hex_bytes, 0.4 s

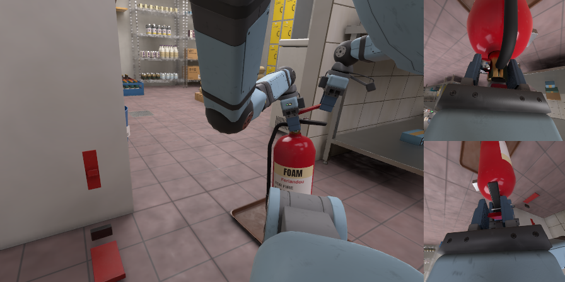R 395 158 795, -16 99 4, -31 -1 -95, 24. L 308 235 816, 33 94 -12, 31 1 95, 48. Camera 719, 2 35 94, 100 -4 0

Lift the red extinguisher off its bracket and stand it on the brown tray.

8447F9967800800800FFF8807FC95780080080098B
